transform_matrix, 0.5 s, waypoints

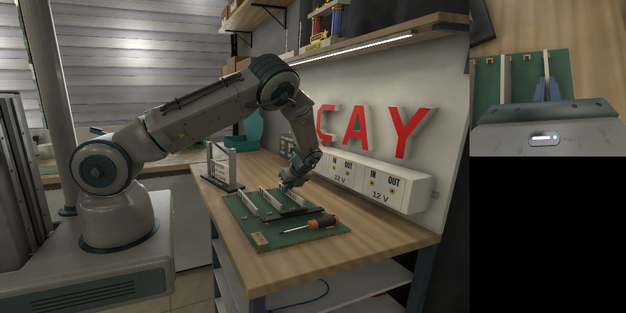R 621 267 917, -3 57 -82, 100 4 -1, 7. Base. Camera 193 -513 1285, 25 93 -25, 96 -27 -2
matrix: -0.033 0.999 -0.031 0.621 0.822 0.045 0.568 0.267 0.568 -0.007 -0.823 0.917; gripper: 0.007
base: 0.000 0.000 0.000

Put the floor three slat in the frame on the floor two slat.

matrix: -0.095 0.993 -0.071 0.590 0.817 0.119 0.564 0.302 0.569 -0.004 -0.823 1.006; gripper: 0.000
